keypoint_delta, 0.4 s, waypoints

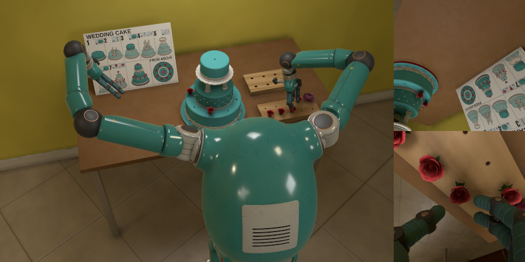R 436 1292 1281, 25 96 -11, 41 0 91, 34, tips 0 -26 145, 12 25 147, -12 25 146. L -378 1079 1171, 21 94 27, -79 0 62, 126, tips 0 102 126, 12 -101 129, -12 -102 128. Base. Camera 2104, 0 76 65, 100 0 0

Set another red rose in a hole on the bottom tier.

R502536499504500509496500493t500504500i500495499m500496500 L500500500t500500499i500499500m500500500 B500500500
